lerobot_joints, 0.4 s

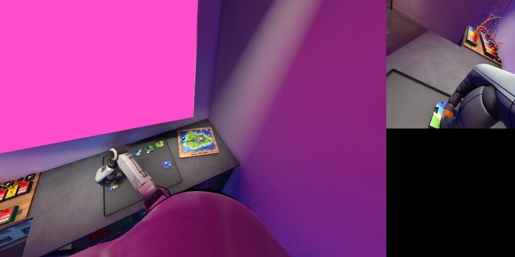R joints -55 24 73 37 -84 -58, 291 539 38, -14 -4 -99, -44 90 3, 2, tips 19 39 148, 22 68 151, 8 52 82, -14 49 73. Torso joints 712. Base. Head 9 50. Camera 106 12 868, 64 10 -76, 15 -99 0
{"j1.pos": -54.8, "j2.pos": 24.4, "j3.pos": 73.0, "j4.pos": 37.4, "j5.pos": -84.4, "j6.pos": -58.3, "grip.pos": 2, "thumb_x.pos": 19.2, "thumb_y.pos": 39.0, "thumb_z.pos": 148.3, "index_x.pos": 22.0, "index_y.pos": 68.2, "index_z.pos": 150.5, "middle_x.pos": 7.8, "middle_y.pos": 52.5, "middle_z.pos": 82.2, "ring_x.pos": -13.5, "ring_y.pos": 48.7, "ring_z.pos": 72.7, "t1.pos": 712.0, "forward.pos": 0.0, "left.pos": 0.0, "turn_left.pos": 0.0, "pan.pos": 8.6, "tilt.pos": 49.7}

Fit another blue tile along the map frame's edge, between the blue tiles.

{"j1.pos": -54.8, "j2.pos": 24.7, "j3.pos": 77.7, "j4.pos": 37.2, "j5.pos": -88.4, "j6.pos": -55.2, "grip.pos": 0, "thumb_x.pos": 20.5, "thumb_y.pos": 50.3, "thumb_z.pos": 145.3, "index_x.pos": 23.6, "index_y.pos": 57.3, "index_z.pos": 147.0, "middle_x.pos": 7.8, "middle_y.pos": 52.5, "middle_z.pos": 77.6, "ring_x.pos": -13.6, "ring_y.pos": 50.3, "ring_z.pos": 68.4, "t1.pos": 712.0, "forward.pos": -0.1, "left.pos": 0.0, "turn_left.pos": 0.0, "pan.pos": 8.6, "tilt.pos": 49.8}
